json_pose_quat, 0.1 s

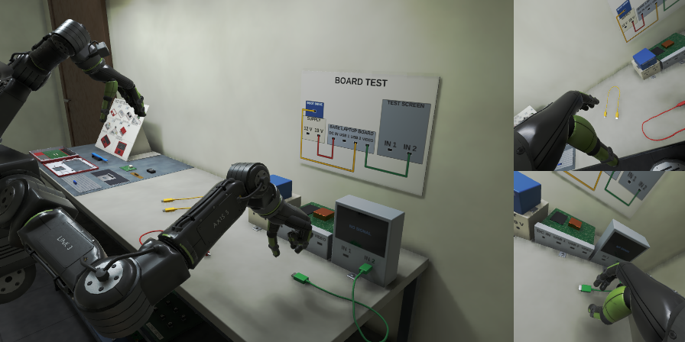R 409 -570 103, 6 9 -99, 90 -44 2, 34, tips 15 22 125, 24 71 126, 6 71 125, -10 40 66, -22 39 59. L 354 -68 358, 0 0 -100, -100 0 0, 96, tips 15 12 123, 21 -106 124, 4 -106 125, -13 -107 122, -28 -104 102. Base. Camera -199 -966 521, 75 59 -31, 62 -79 0
{"right": {"position": [0.409, -0.570, 0.103], "rotation": [0.022, -0.848, -0.527, -0.051], "gripper": 0.034, "thumb": [0.015, 0.022, 0.125], "index": [0.024, 0.071, 0.126], "middle": [0.006, 0.071, 0.125], "ring": [-0.010, 0.040, 0.066], "little": [-0.022, 0.039, 0.059]}, "left": {"position": [0.354, -0.068, 0.358], "rotation": [0.000, -0.707, 0.707, 0.001], "gripper": 0.096, "thumb": [0.015, 0.012, 0.123], "index": [0.021, -0.106, 0.124], "middle": [0.004, -0.106, 0.125], "ring": [-0.013, -0.107, 0.122], "little": [-0.028, -0.104, 0.102]}, "base": [0.000, 0.000, 0.000]}

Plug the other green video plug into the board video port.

{"right": {"position": [0.419, -0.577, 0.088], "rotation": [0.031, -0.806, -0.588, -0.049], "middle": [0.007, 0.072, 0.125], "ring": [-0.010, 0.040, 0.065], "little": [-0.021, 0.039, 0.059]}}
